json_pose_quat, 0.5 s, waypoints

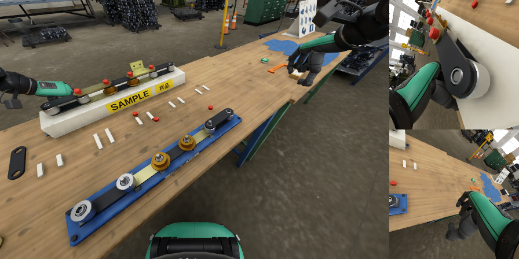R 542 -309 177, 1 0 -100, 100 0 1, 29, tips 16 16 107, 16 78 108, 6 43 74, -10 40 66, -21 39 59. L 605 528 15, 22 18 -96, -62 78 0, 57, tips 14 2 124, 15 -97 125, 6 -43 74, -10 -40 66, -21 -39 59. Base. Head 0 40. Camera 162 0 390, 64 0 -77, 0 -100 0
{"right": {"position": [0.542, -0.309, 0.177], "rotation": [0.003, 0.708, 0.707, 0.002], "gripper": 0.029, "thumb": [0.016, 0.016, 0.107], "index": [0.016, 0.078, 0.108], "middle": [0.006, 0.043, 0.074], "ring": [-0.010, 0.040, 0.066], "little": [-0.021, 0.039, 0.059]}, "left": {"position": [0.605, 0.528, 0.015], "rotation": [0.137, -0.325, 0.934, 0.049], "gripper": 0.057, "thumb": [0.014, 0.002, 0.124], "index": [0.015, -0.097, 0.125], "middle": [0.006, -0.043, 0.074], "ring": [-0.010, -0.040, 0.066], "little": [-0.021, -0.039, 0.059]}, "base": [0.000, 0.000, 0.000], "head": [0.002, 0.697]}

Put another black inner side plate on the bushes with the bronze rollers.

{"right": {"gripper": 0.030}, "left": {"position": [0.564, 0.576, 0.014], "rotation": [0.137, -0.324, 0.935, 0.049], "gripper": 0.060, "thumb": [0.016, 0.005, 0.124], "index": [0.015, -0.096, 0.125], "little": [-0.021, -0.039, 0.060]}}
